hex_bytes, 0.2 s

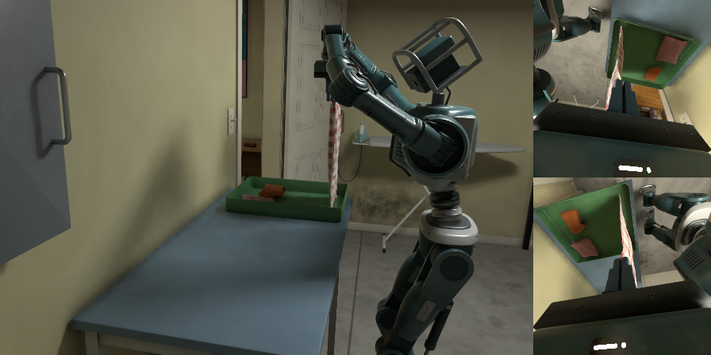R 281 118 1822, -6 97 -25, 97 0 -23, 2. L 221 115 1575, 6 97 25, -97 0 23, 3. Base. Camera 561, 0 25 97, 100 -2 0

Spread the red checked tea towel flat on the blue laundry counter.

6C29A36D07F976281DFDA88366865780A76B7FDF3F800800800
